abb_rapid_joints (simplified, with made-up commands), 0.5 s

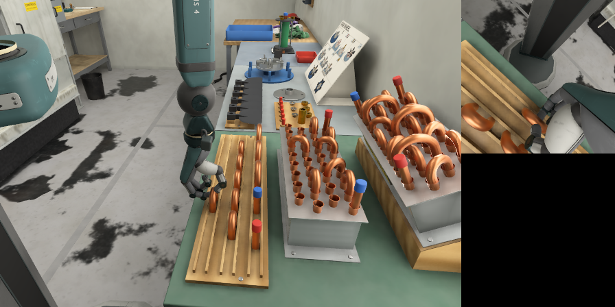R joints 11 58 124 -2 -158, 406 -96 21, 50 -33 -80, -67 44 -60, 1, tips 18 34 105, 18 57 107, 7 44 69. Torso joints 847. Base. Camera 194 -584 468, 39 75 -53, 89 -46 -1
MoveAbsJ [11.3,57.7,124.1,-1.7,-158.3], v10, fine, tool0;
g_MoveTo 1.1;
Set_thumb [18.0,34.5,105.1];
Set_index [18.5,57.5,107.3];
Set_middle [6.6,43.7,69.2];
Set_torso [846.6];
Set_base [0.0,0.0,0.0];

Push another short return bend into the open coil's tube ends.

MoveAbsJ [11.4,52.0,125.6,2.5,-158.4], v80, fine, tool0;
g_MoveTo 0.0;
Set_thumb [20.1,51.9,95.6];
Set_index [22.7,39.5,96.6];
Set_middle [6.7,43.7,64.9];
